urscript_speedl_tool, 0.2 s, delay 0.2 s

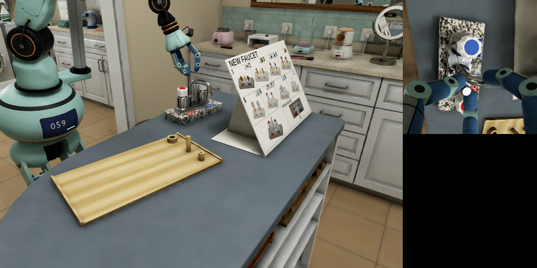R -45 285 1097, 39 92 -1, 35 -16 -92, 20, tips 0 -14 147, 22 13 146, -12 8 147. Camera 1292, 0 45 89, 100 0 0

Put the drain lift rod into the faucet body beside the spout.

speedl(in_tool([-0.008, -0.006, 0.021, 0.00, 0.00, 0.00]), a=5)
rq_move(246)
set_thumb([0.000, 0.000, 0.000])
set_index([0.000, 0.000, 0.000])
set_middle([0.000, 0.000, 0.000])
